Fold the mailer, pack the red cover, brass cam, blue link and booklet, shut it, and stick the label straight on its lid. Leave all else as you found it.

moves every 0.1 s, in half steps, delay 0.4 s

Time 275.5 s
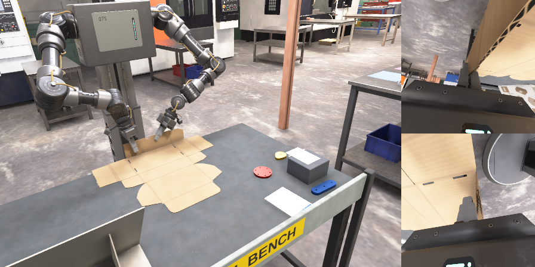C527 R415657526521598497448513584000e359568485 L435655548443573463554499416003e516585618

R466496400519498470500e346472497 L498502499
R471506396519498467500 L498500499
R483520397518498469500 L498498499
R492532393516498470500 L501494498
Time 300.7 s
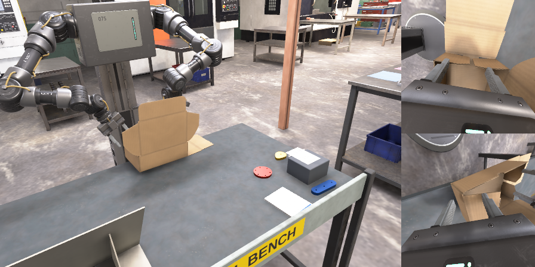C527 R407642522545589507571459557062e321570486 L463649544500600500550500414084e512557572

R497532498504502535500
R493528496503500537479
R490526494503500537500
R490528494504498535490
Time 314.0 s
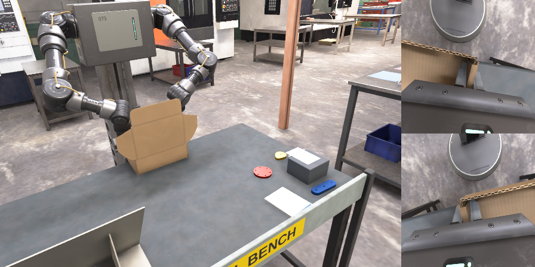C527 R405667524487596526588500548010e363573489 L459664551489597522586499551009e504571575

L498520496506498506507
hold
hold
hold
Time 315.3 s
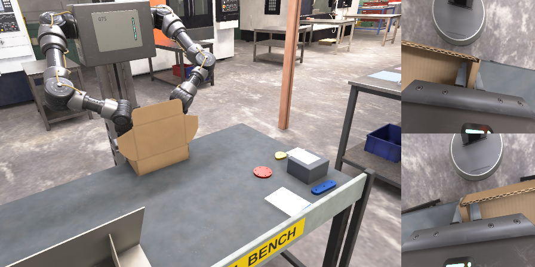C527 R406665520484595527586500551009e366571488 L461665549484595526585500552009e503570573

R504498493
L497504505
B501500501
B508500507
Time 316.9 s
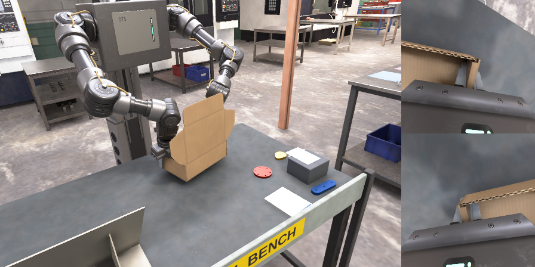C527 R452660493480596520571500570009e419567457 L497659534481596520571499571009e535565569

R504500493 B534498454
L504510493 B544498443
L501508493500506500500 B550497436
B552497431
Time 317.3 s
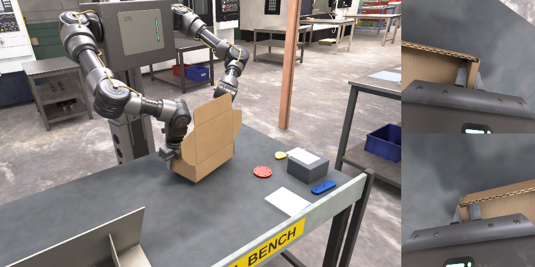C527 R460659489480596519570500572009e425567452 L504659531480596519569500572009e540565566

B548497435
B543497442
B534498454
B523499471
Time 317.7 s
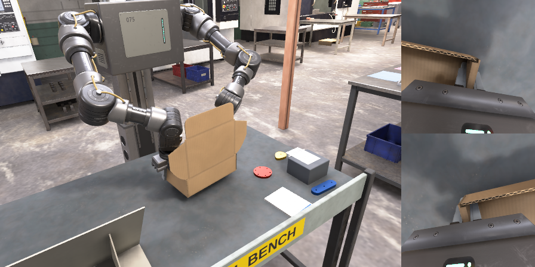C527 R457660468483596522581500559009e416567438 L508659502483596522580500560009e548565531

L501502512 B511499487
R507492503
hold
hold
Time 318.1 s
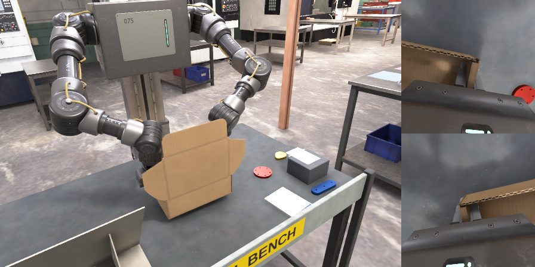C527 R448660448488596525590500544009e403567426 L504659473488596525589499545009e549565494

hold
hold
hold
hold
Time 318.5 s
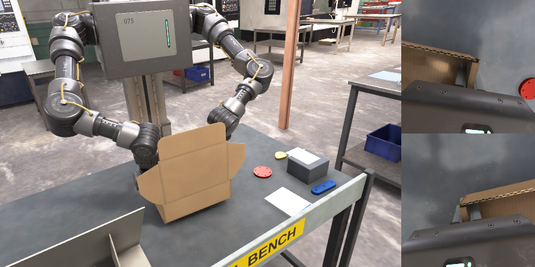C527 R447660445488596525591500542009e402567424 L504659469489596525590499543009e550565489

hold
R498514504502500501500 L498510505500500500500 B500500500
R499530502 L497522507502500501500
R499538502503502503500 L495528506501502503500
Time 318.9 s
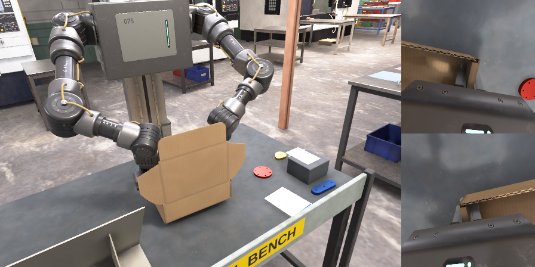C527 R447660445488596525591500542009e402567424 L504659469489596525590499543009e550565489

R499534502503502503521 L494526508500502504500
R497522503 L493524510500504504500
R497504501498504504500 L492524512500504504521
R497468501496504500500 L493516510
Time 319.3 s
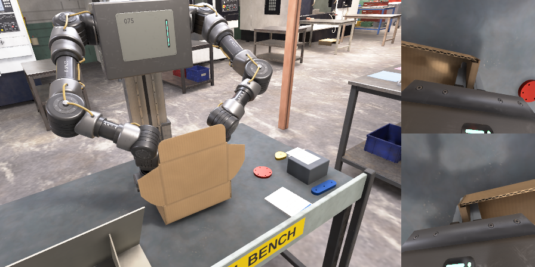C527 R447663446489596527590499543009e402568425 L504661470489596527590498544009e548566489

R496430498490502498500e478452466 L497502507504506502500
R497410497485500493500e482424452 L499468508498504499500
R494408499485498493500e487420457 L499428506491502496500e541462501
R487414499487486490500e485418460 L505406502485502493500e548436491
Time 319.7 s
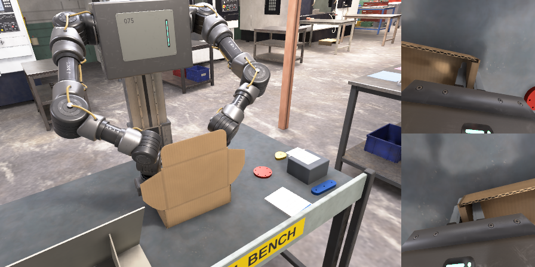C527 R447666446488596526590499543024e404570426 L503667471488596525589500545009e547569491

R479426493488472488500e477424468 L509408504484506493540e541422483
R471438487491456487500e463440475 L521424507485518495540e538416484
R466448482494444484500e449452481 L535444509486530498540e541428497
R463452479496436485500 L558466513486546498540e549450518
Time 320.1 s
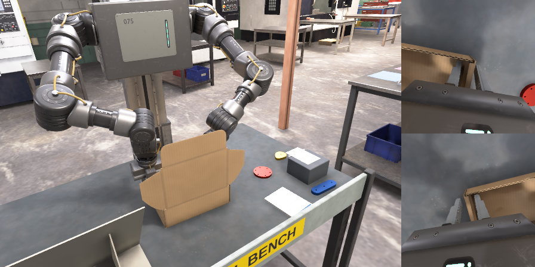C527 R447652445492598518590500543030e399557418 L503662472489596524590500543030e552566491

R463452479494436484500 L571482517487558499529e554468536
R464450482494436484500 L579488520487564499500e560470547
R465452484494438484500 L577490520487566500500
R464452483494438484500 L578492518488566503500
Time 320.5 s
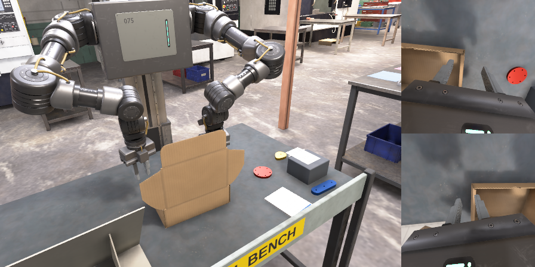C527 R441636443500600508573495568030e392544412 L507643473495599511595501531073e560550489

R464452483495438482500 L576494517488564503500e565488584
R464452482495436482500 L578496518489564504500e561488589
R464452483494436484500 L578500518489566506500e552482588
R464450483494436484500 L579502519488566508500
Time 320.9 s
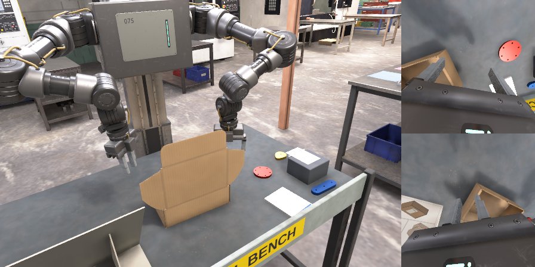C527 R434625439509599505532492594030e376535411 L523640477499600502599502485102e573543499

R467454485494440484500 L577504520490564508500
R478472490496462489500 L573514518492560507500
L563530516492552507500
R501500498500498500500 L547566513494534504500
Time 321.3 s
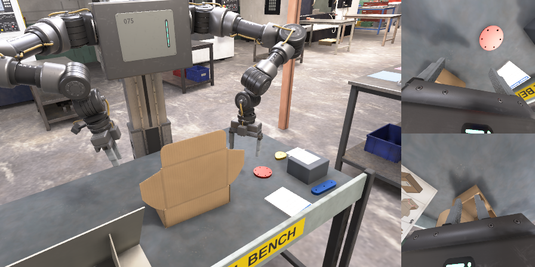C527 R426615435519598507485495599030e358528413 L540639481494600495581502441102e586539517

L529590509497514501500
L511564505
L504522502
L498500499498500499500
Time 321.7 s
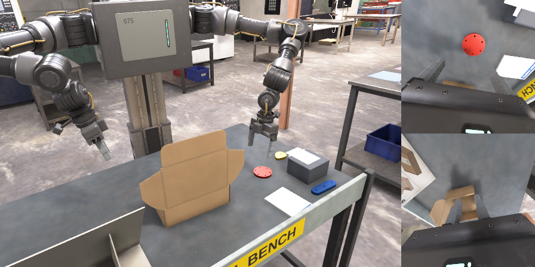C527 R421608433524597511458500591030e347524417 L555642485485599493548501412102e592537531

hold
hold
L501526494e492510483
L500548489
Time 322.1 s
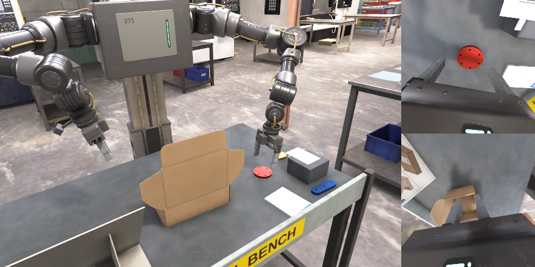C527 R421608433523597511458500591030e347524416 L559655486484598493542500409102e590544532

L497550492
L495538496
L496530498
R499500502 L496526498
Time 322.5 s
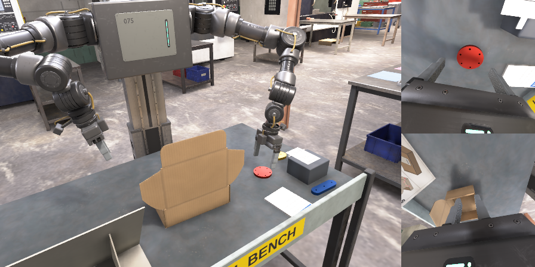C527 R421608433524597511458500591030e347524417 L559657485484598492542500409102e590545531

L496516498
hold
hold
L500500500500500500460
